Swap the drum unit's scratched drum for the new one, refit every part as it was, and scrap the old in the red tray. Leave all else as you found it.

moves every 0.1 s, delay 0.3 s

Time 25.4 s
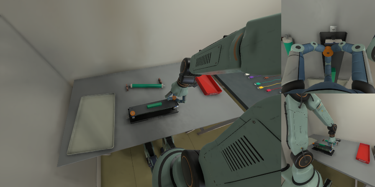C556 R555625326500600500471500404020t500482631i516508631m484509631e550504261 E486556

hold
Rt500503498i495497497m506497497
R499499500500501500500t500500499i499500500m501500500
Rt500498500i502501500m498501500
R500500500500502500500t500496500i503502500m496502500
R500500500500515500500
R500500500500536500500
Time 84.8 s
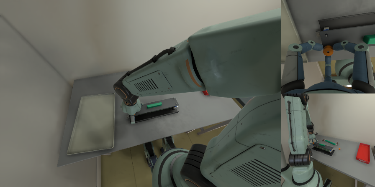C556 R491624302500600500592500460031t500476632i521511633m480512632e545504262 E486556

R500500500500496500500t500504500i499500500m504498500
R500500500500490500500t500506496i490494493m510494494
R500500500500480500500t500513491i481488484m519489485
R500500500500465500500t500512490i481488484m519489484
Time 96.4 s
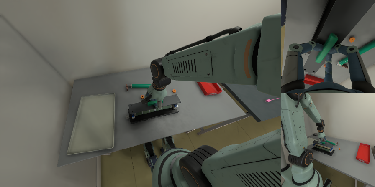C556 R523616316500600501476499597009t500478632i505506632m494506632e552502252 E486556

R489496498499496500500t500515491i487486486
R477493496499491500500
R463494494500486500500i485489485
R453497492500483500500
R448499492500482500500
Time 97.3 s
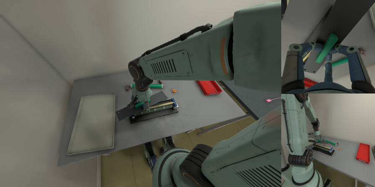C556 R502614313501600500451500587009t500478632i505506632m494506632e549503258 E486556

R446505491499481501500
R446506492500480501500
R447507492500480501500
R448507492500481501500
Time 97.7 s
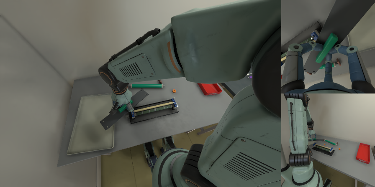C556 R478615309501600500429500570009t500478632i505506632m494506632e538506267 E486556

R446509492500481501500
R446510492500481501500
R448512492500481501500
R449514492500481501500
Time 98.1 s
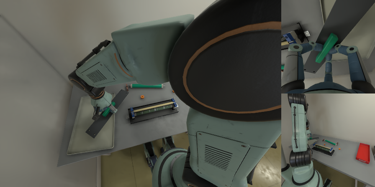C556 R455618306501600500411501546009t500478632i505506632m494506632e523512272 E486556

R449517492500480501500
R452521493500481501500
R457526494500482501500
R471530496500485501500
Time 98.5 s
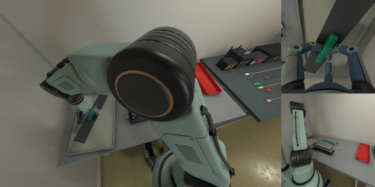C556 R431623303501600500402501518009t500478632i505506632m494506632e505523275 E486556

R485531498500490501500
R494524500500495501500
R499515500
R501508500
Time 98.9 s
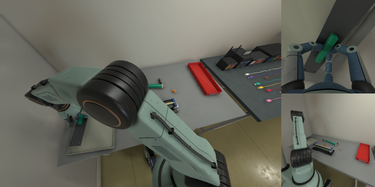C556 R414634300501600500400501492009t500478632i505506632m494506632e490536276 E486556

hold
hold
hold
Rt500508496i492494493m508494493
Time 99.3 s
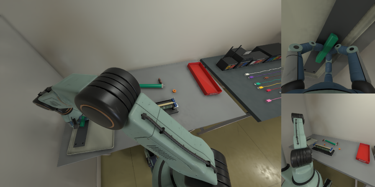C556 R412642300500600500401500487009t500478632i505506632m494506632e487540277 E486556

R500499500t500500501i499500500m501500500
Rt500498500i502501500m498501500
Rt500496500i504502500m496502500
Rt500491499i514507499m487507499
Rt500489500i516507500m485507500
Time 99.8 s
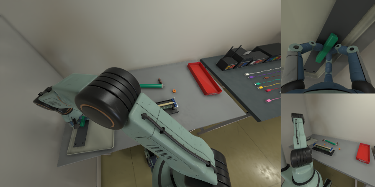C556 R412642300500600500401500488011t500477633i506506633m493506632e487540277 E486556

Rt500495500
Rt500503500
R500498500i500499500m500499501
R500489500t500499501i498498499m501499500
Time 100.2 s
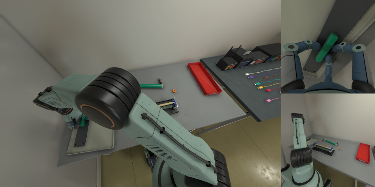C556 R412642300500600500401500488035t500468633i518512633m481512632e487540277 E486556

R501479500500501500500t500499500i495496497m505497498
R506472501500504500500t500506500i499499500m501499500
R514469502500509500500t500507498i498499499m503498499
R527471504500513500500t500506499i501501501m499500501
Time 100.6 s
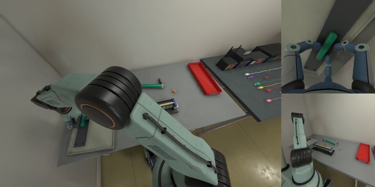C556 R412638300500600500401500488037t500470633i521512632m479513633e487539276 E486556

R539475506500516499500t500501499i498499499m502498499
R546479507500518499500t500501501i501501501m499501501
R549484508500518499500
R549487508499518499500
